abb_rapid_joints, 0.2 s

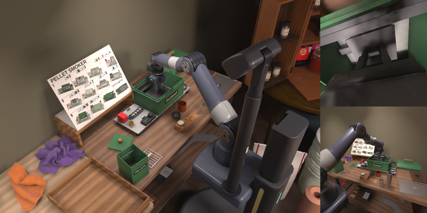R joints 10 62 46 0 72 -18, 668 -109 105, -1 1 -100, 12 -99 -1, 38. Torso joints 507. Base. Camera -396 919 1278, 53 -52 -66, -71 -71 -1
MoveAbsJ [10.3,61.8,46.0,0.3,72.5,-17.5], vmax, fine, tool0;
g_MoveTo 37.9;
Set_torso [507.1];
Set_base [0.0,0.0,0.0];

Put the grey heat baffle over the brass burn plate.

MoveAbsJ [10.4,61.9,45.9,0.4,72.7,-17.6], vmax, fine, tool0;
g_MoveTo 46.5;
Set_base [-0.1,0.0,0.0];
